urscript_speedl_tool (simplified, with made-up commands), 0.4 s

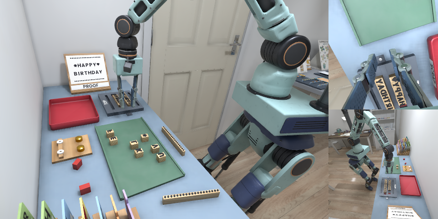R -115 351 669, 0 100 0, -91 -1 -42, 30. Base. Camera 427, 4 48 87, 100 -9 0

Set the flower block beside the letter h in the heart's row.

speedl(in_tool([0.255, -0.019, 0.001, 0.00, 0.00, 0.06]), a=5)
rq_move(200)
set_base([0.000, 0.000, 0.000])
